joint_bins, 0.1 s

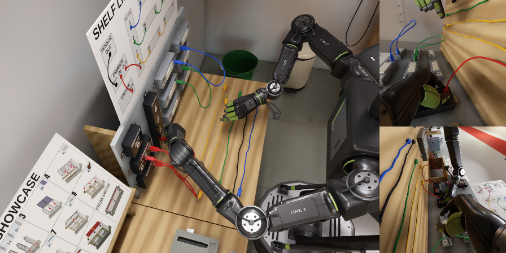R joints 95 53 -121 130 -22 -40 64, 485 -86 95, 80 9 -59, 20 89 41, 8, tips 15 30 125, 15 63 126, 6 44 74, -10 40 66, -22 39 60. L joints 72 28 -63 67 95 -47 -87, 678 78 102, 69 -14 -71, 13 99 -7, 0, tips 18 -37 124, 16 -58 126, 7 -45 62, -10 -43 56, -22 -42 50. Torso joints 347. Base. Camera 365 675 1066, 20 -56 -80, -96 -28 -5

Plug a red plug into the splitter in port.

128 128 128 128 128 128 128 20 128 128 128 128 128 128 128 128 128 128 128 128 128 128 128 127 129 128 131 127 129 130 0 128 128 128 128 128 128 128 128 128 128 128 128 128 128 128 128 128 128 128
